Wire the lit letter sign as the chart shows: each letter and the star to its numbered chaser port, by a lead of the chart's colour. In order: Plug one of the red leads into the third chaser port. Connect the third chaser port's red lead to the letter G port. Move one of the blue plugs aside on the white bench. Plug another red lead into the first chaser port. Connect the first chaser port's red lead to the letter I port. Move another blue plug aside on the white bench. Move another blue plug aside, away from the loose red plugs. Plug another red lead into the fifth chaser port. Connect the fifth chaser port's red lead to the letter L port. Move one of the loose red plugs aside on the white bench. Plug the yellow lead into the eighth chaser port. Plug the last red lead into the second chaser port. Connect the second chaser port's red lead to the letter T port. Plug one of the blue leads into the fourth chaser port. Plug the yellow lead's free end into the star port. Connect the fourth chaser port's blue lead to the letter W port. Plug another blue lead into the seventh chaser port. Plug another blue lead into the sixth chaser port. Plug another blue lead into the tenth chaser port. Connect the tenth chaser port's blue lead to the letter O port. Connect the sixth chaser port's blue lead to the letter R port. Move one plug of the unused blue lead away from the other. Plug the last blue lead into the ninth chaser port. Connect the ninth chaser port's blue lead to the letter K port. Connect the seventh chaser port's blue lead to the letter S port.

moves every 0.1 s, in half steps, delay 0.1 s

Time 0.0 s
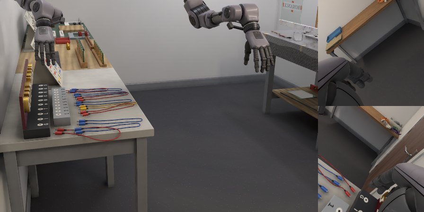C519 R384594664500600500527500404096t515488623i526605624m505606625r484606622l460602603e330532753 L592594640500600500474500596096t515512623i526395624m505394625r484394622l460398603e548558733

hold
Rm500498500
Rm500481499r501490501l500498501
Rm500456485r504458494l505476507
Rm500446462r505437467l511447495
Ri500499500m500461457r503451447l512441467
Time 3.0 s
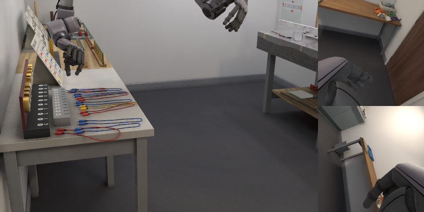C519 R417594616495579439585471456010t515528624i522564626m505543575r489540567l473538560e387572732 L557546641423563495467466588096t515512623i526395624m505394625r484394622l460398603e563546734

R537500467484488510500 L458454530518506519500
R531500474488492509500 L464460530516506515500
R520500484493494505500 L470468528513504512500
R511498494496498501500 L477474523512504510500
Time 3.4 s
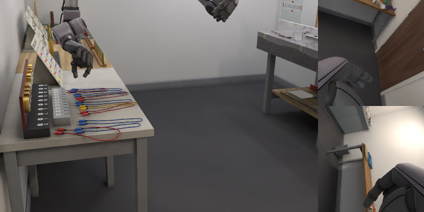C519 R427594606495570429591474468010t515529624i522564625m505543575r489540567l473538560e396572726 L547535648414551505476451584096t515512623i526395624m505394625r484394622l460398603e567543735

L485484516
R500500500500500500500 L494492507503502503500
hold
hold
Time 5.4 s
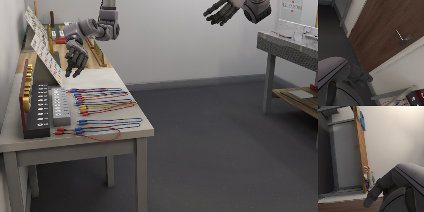C519 R418594607466569436572474435010t515529624i522564625m505543575r489540567l473538560e438572729 L542531602423546545515445582096t515512623i526395624m505394625r484394622l460398603e599542669

B538564416
B539565413
B539565413
B539566413
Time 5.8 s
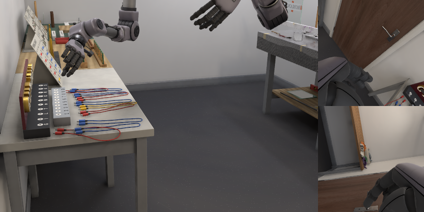C519 R412594610450569447551474418010t515529624i522564626m505543575r489540567l473538560e462572723 L530531572439546564537445575096t515512623i526395624m505394625r484394622l460398603e603542626

B538564417
B537562419
B537562418
B534558424
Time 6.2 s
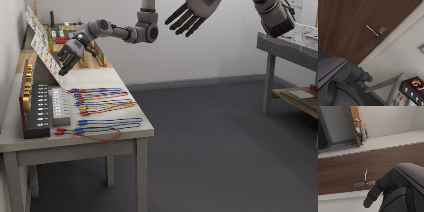C519 R407594614439569461530474408010t515529624i522564626m505543575r489540567l473538560e484572712 L513531548456546577554445564096t515512623i526395624m505394625r484394622l460398603e596542582

B533557426
B530553432
B528549436
B526545441
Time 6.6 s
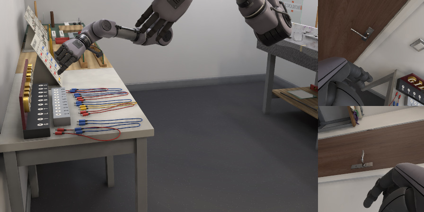C519 R405594618433569473512474404010t515529624i522564626m505543575r489540567l473538560e500572698 L496531533471546584565445552096t515512623i526395624m505394625r484394622l460398603e582542547

B523540447
B519536454
B516530461
B513524468
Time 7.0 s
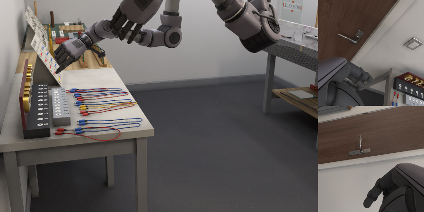C519 R403594622429569485496474403010t515529624i522564626m505543575r489540567l473538560e509572685 L478531523486546588573445540096t515512623i526395624m505394625r484394622l460398603e567542524

B510518476
B506512485
B503507492
hold
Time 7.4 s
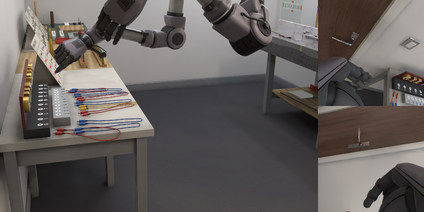C519 R402594624428569490490474404010t515529624i522564626m505543575r489540567l473538560e513572679 L472531520491546588576445536096t515512623i526395624m505394625r484394622l460398603e559542514

hold
hold
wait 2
R500508500e500508500 L500508500e500508500
R500520500e500520500 L500520500e500520500
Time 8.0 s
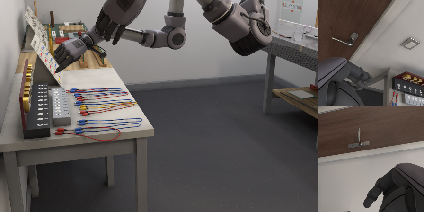C519 R402594624428569490489475404010t515529624i522564626m505543575r489540567l473538560e513572679 L471531520491546588576445536096t515512623i526395624m505394625r484394622l460398603e559542513

R500536500e500534500 L500536500e500536500
R500546500e500542500 L500546500e501544502
R500556500e501544502 L500556500e503550503
R500550500e501542502 L500550500e503546503
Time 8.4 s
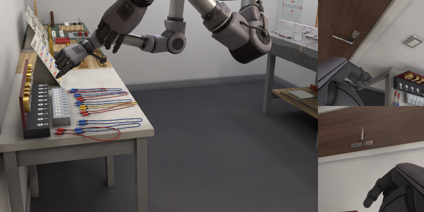C519 R402601624428569490489475404010t515529624i522564626m505543575r489540567l473538560e513578678 L471538520491546588576445536096t515512623i526395624m505394625r484394622l460398603e559548513

R500544500e500542500 L500544500e500542500
R500542500e500544500 L500540500e500542500
R500542500e500544500 L500542500e500544500
R500542500e500544500 L500542500e500542500
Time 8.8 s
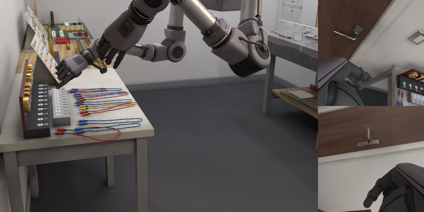C519 R402610624428569490489475404010t515529624i522564626m505543575r489540567l473538560e513587679 L471547520491546588576445536096t515512623i526395624m505394625r484394622l460398603e559558514

R500540500e500542500 L500542500e500542500
R500540500e500542500 L500540500e500542500
R500540500e500542500 L500540500e500540500
R500544500e500542500 L500542500e500542500
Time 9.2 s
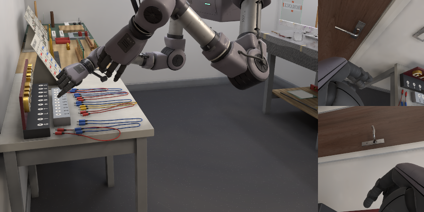C519 R402619624428569490489475404010t515529624i522564626m505543575r489540567l473538560e513596679 L471556520491546588576445536096t515512623i526395624m505394625r484394622l460398603e559566514

R500542500e500542500 L500542500e500542500
R500538500e500542500 L500538500e499540498
R500528500e500542500 L500528500e496536495
R500514500e500526500 L500514500e497520497
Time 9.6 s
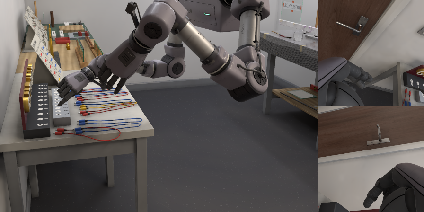C519 R402628624428569490489475404010t515529624i522564626m505543575r489540567l473538560e513605678 L471565520491546588576445536096t515512623i526395624m505394625r484394622l460398603e559575514

hold
hold
hold
hold
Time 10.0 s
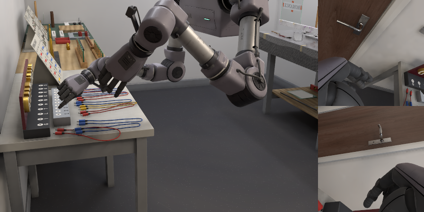C519 R402630624428569490489475404010t515529624i522564626m505543575r489540567l473538560e513608678 L471567520491546588576445536096t515512623i526395624m505394625r484394622l460398603e558578513

R494514500500502500500
R489528500
R490546502500502500500
R494558502
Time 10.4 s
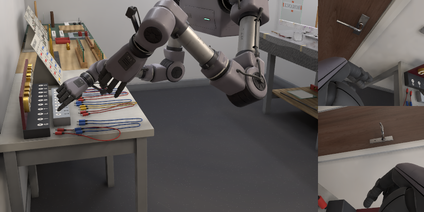C519 R401633624428569490488474404010t515529624i522564626m505543575r489540567l473538560e513608678 L471567520491546588576445536096t515512623i526395624m505394625r484394622l460398603e559578513

R498562501
R500556500
R500546500
R500536500
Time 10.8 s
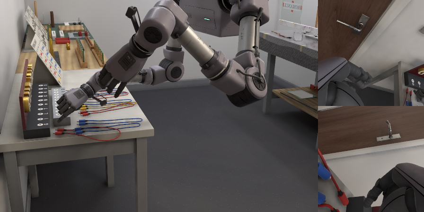C519 R400644624428569491488474404010t515529624i522564626m505543575r489540567l473538560e512608678 L471567520491546588576445536096t515512623i526395624m505394625r484394622l460398603e559578513

R500522500
hold
hold
hold
R501510502
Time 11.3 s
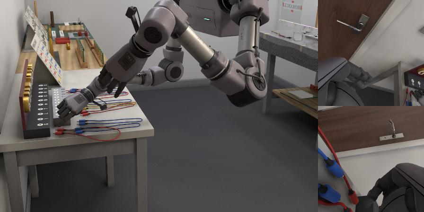C519 R400649624428569491488475404010t515529624i522564626m505543575r489540567l473538560e511608678 L471567520491546588576445536096t515512623i526395624m505394625r484394622l460398603e559578513

R501520502501498502500
R501526502501496502500
R501526502
R502522499500498500500
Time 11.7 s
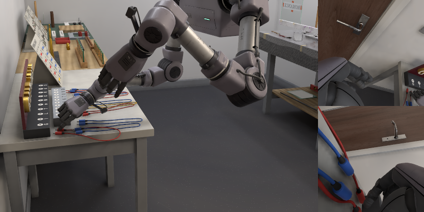C519 R400653624428568490489475404010t515529624i522564626m505543575r489540567l473538560e511608679 L471567520491546588576445536096t515512623i526395624m505394625r484394622l460398603e559578513

R502518499
R502514499
hold
Rt504497501
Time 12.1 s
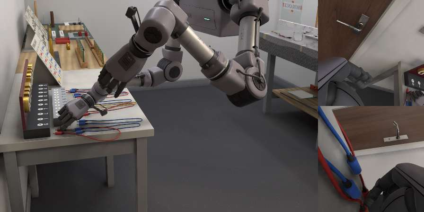C519 R400655624427568490490475404008t512531623i522564626m505543575r489540567l473538560e510608679 L471567520491546588576445536096t515512623i526395624m505394625r484394622l460398603e559578513

hold
Rt504499501i500499500
Rt503502501i499495500
hold
Rt503503501i499495500
Rt503504501i499494500
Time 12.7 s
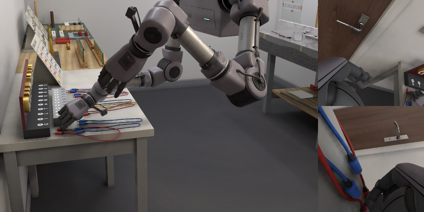C519 R400656624427568490490475404005t512532624i522561626m505543575r489540567l473538560e510608679 L471567520491546588576445536096t515512623i526395624m505394625r484394622l460398603e559578513

Rt503505500i499494500
Rt503507500i499493500
Rt503504499i500495498m500500499r500500499
Rt503508497i499492496m500500498r500500498l500500498
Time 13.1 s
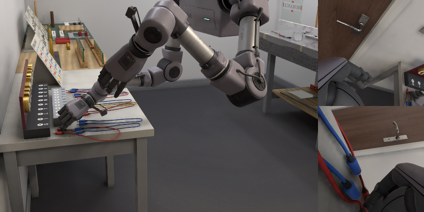C519 R400655624427568489490474404001t512535625i521557627m505543575r489540567l473538560e510608679 L471567520491546588576445536096t515512623i526395624m505394625r484394622l460398603e559578513

Rt503512496i499487494m500500497r500500497
R503508501t503512496i499486494m500500497r500500497l500500497
R503500503m500500497r500500497
R503490503m500500497r500500497l500500498
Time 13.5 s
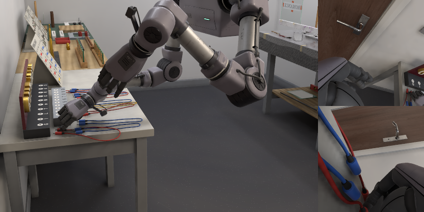C519 R400655624427568489490474404000t512536624i521557626m505544572r489540564l473538558e510608679 L471567520491546588576445536096t515512623i526395624m505394625r484394622l460398603e559578513

R501474502i499487495m500500497r500500497l500500498
R497464499t503508498i499491497m500500497r500500497l500500498
R499476498t503505499i499494498m500500497r500501497l500500498
Rr500501499l500501498 L500500500
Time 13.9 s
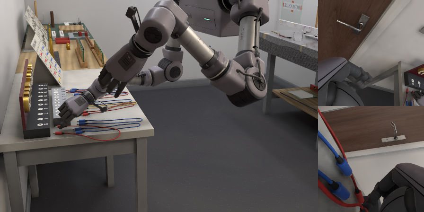C519 R400651624428568489490475404000t512536624i521556626m505544568r489540560l473538555e511608679 L471567520491546588576445536096t515512623i526395624m505394625r484394622l460398603e559578513

Rr500501500
Rt502507498
hold
R503494508499500498500t502506498i500494498m500500501r500500501l500500501
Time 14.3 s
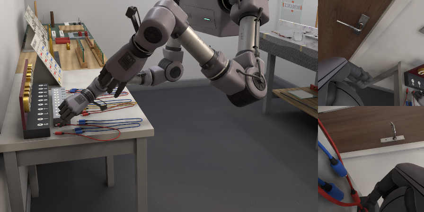C519 R401650624428568490490475404000t513535625i521557626m505544566r488541559l473539553e511608679 L471567520491546588576445536096t515512623i526395624m505394625r484394622l460398603e559578513

R510482522498502494500i500495498
R518470538496506489500m500500502r500500501
R525462550494508485500t502506499r500500501l500500501
R527452562492510479500
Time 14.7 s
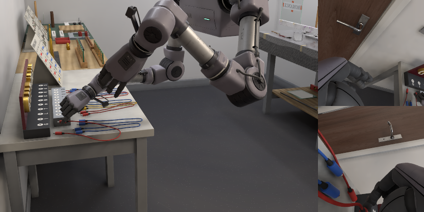C519 R403647628430571490487474404000t513535624i521557626m505544567r488541559l473539554e513608683 L471567520491546588576445536096t515512623i526395624m505394625r484394622l460398603e558578513

R529444573490512474500
R525438578488516468500
R520434582487518464500t501507498i499493498m500500499
R509436578486520461500r500500499l500500499
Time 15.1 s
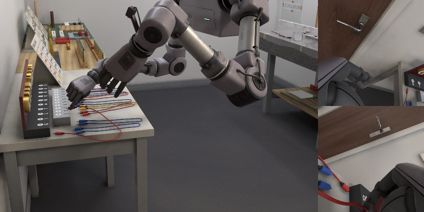C519 R409636643443582490474471408000t513535625i521557626m505544568r488541560l473539555e515605701 L471567520491546588576445536096t515512623i526395624m505394625r484394622l460398603e558578513

R496440570483522455500t502508498i500492498m500501498
R477446560481526449500i499491497m500501498r500501498l500501498
R457456546481526447500r500501498
R445464535481526447500t502507498i499493497m500500499
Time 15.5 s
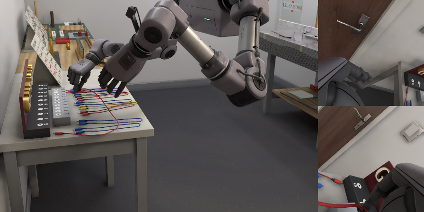C519 R411625656466593488454472416000t512536624i521557626m505544566r488541559l473539554e503591727 L471567520491546588576445536096t515512623i526395624m505394625r484394622l460398603e559578513

R440470528481526447500t502505498i500495498m500499500r500500501
R436478528481528447500m500499501l500499501
R431484526480528446500m500500502r500499502
R435502520481526447500t502506499l500499502
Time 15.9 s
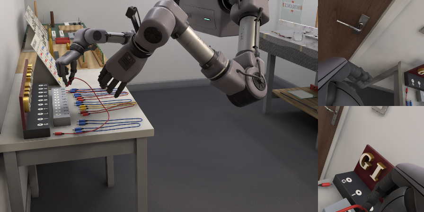C519 R399618664504597475428486433000t512535624i521556626m505544566r488542559l472539553e485580731 L471567520491546588576445536096t515512623i526395624m505394625r484394622l460398603e559578513

R442528515481526449500
R455556510483524455500
R472572506486520462500t502507498
R484576504489516470500t502508498i499493498l500501499
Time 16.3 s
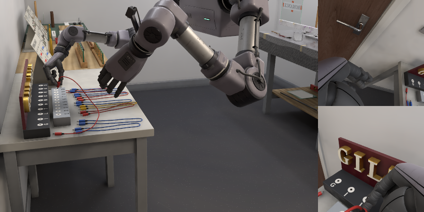C519 R388620667530587461416504446000t512535624i521556626m505544567r488541560l473538555e472582718 L471567520491546588576445536096t515512623i526395624m505394625r484394622l460398603e559578513

R492570503494512477500m500500499r500500499
R496560501496508482500i499492497m500500498r500501498l500501498
R498548501498506488500
R499530503497504492500t503508498
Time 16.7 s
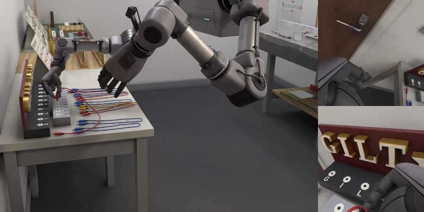C519 R386636667543575450413520454000t511536624i521556626m505544566r488542559l472539553e466583708 L471567520491546588576445536096t515512623i526395624m505394625r484394622l460398603e559578513

R500514500t503507498i500494498
Rt503505499i500496499m500500501
R500500500503502501500r500499501l500499501
Rt502505499m500500502r500499502
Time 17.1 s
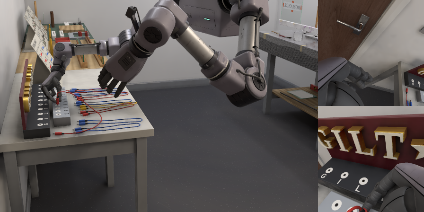C519 R386640667545572448413522456000t512535624i521556626m505544565r488542558l472540553e464583705 L471567520491546588576445536096t515512623i526395624m505394625r484394622l460398603e559578513

Ri500494498l500499502
hold
hold
hold
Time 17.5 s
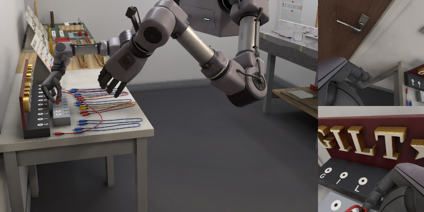C519 R386640667544573448413522457000t512535625i521557626m505544567r488541560l473538554e465583705 L471567520491546588576445536096t515512623i526395624m505394625r484394622l460398603e559578513

hold
hold
R498506501496500500500
R496512501494500500500t502508498i500493498
R496512501496500500500i499492497m500500499r500500499l500501499
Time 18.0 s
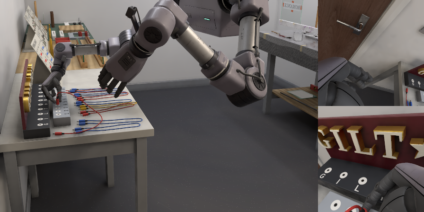C519 R386640667544573447413522456000t512535625i521557626m505544567r488541560l473538555e465583705 L471567520491546588576445536096t515512623i526395624m505394625r484394622l460398603e559578513

R498508501m500500498l500501498
R500508500r500501498
R500508500t502508497
R502508499
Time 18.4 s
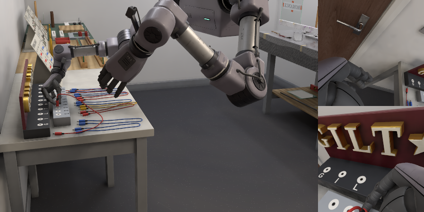C519 R385643667545571446413521456000t512535625i521556626m505544566r488542559l472539553e463582704 L471567520491546588576445536096t515512623i526395624m505394625r484394622l460398603e559578513

R503510501t502509497m500500499l500500499
R504512500r500500499
R504512500t502511497i499491497m500500498l500501499
R506510500t502513496i499490496r500501499
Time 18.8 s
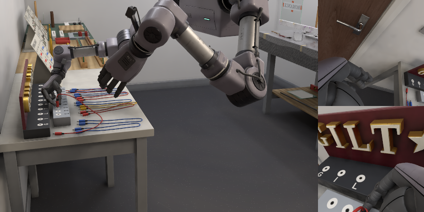C519 R385644667544571446413521456000t512535624i521556625m505544565r488542557l472539552e463582703 L471567520491546588576445536096t515512623i526395624m505394625r484394622l460398603e559578513

Rt503514496i499488496m500501499r500501499
Rt503515495i499487494l500500499
Rt504517495i499485494
Rt503512496i499489495
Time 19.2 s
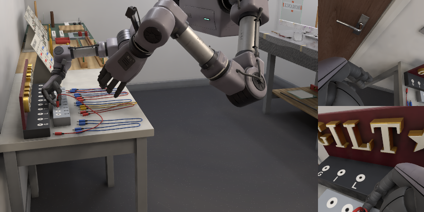C519 R385644667544572446413521456000t511536624i521555625m505545563r488543556l472540551e463583703 L471567520491546588576445536096t515512623i526395624m505394625r484394622l460398603e559578513

R504506499t501504499i500497499
R502502499t500499500i500501500l500500501
R500496500
R500488500t501499500i500501500
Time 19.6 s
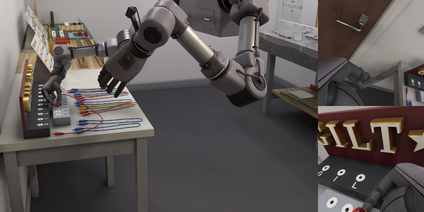C519 R385644667544571446413521456001t511535624i521557626m505545563r488543556l472540551e463582703 L471567520491546588576445536096t515512623i526395624m505394625r484394622l460398603e559578513

R501476497502500499500t501499500i500501500
R505466496506498500500t500497500i500503500
R505476496
Rt501499500i500503500m500499503r500499502l500499502
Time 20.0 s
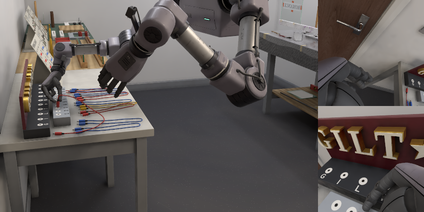C519 R386639667545573448413522456004t511533624i521559625m505545563r488543556l472540552e465583705 L471567520491546588576445536096t515512623i526395624m505394625r484394622l460398603e558578513

R502500499t502500500m500498506r500498506l500499504
Rt503500500m500498507r500497507l500498505
Rt503500500m500500506r500498506l500499504
Rt502502500i500499500m500500505r500499504l500499504
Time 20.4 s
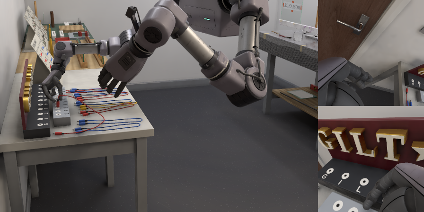C519 R386639667545573448413523456005t513532624i522561625m505543569r489541562l473539556e465583706 L471567520491546588576445536096t515512623i526395624m505394625r484394622l460398603e559578513

R504500499500502500500i500497500r500500503
R506500498t501508498i499492497m500500501r500500501l500500501
R506500500t501500500i500499500m500500501
R502500499t500500501i500500501
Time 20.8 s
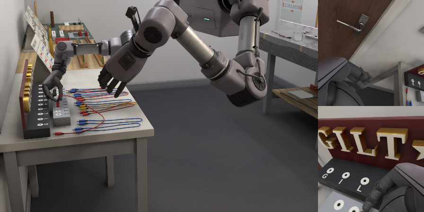C519 R387639666545573448413523457000t515537623i521556624m505543574r489540566l473538559e466584707 L471567520491546588576445536096t515512623i526395624m505394625r484394622l460398603e558578513

R500506500t501510497i499490496m500500499r500500499l500500499
R498514501t503525490i498475488m500500497r500500497l500500497
R500518500t503527488i498475487m500500497
R504520500t503522491i498480490m500500497r500500497l500500498
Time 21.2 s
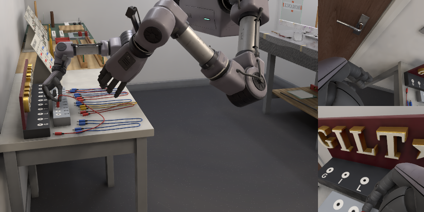C519 R387640666545573448413522457000t515538623i521553624m505543573r489540564l473538558e466584706 L471567520491546588576445536096t515512623i526395624m505394625r484394622l460398603e559578513

R511524500t503521491i498482491m500500497r500500497l500500498
R513524500t504518493i499485493m500500497l500500498
R511524502t503515495i499488495m500500497r500500497l500500498
R513528501t502513496i499490496m500500497l500501498
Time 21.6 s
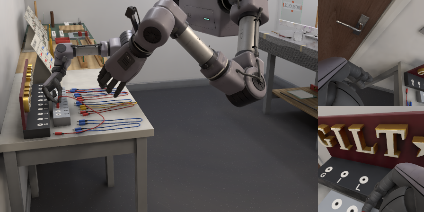C519 R387641666544573448413522457000t514538623i521552624m505543568r489540560l473538554e466584706 L471567520491546588576445536096t515512623i526395624m505394625r484394622l460398603e559578513

Rt502511496i499491496m500500497r500501497l500501498
Rt501510497i499492497m500500497l500501498
Rt501509497i500493497m500501498
Rt501511497i499492497m500501498r500501499l500501499
R515524501
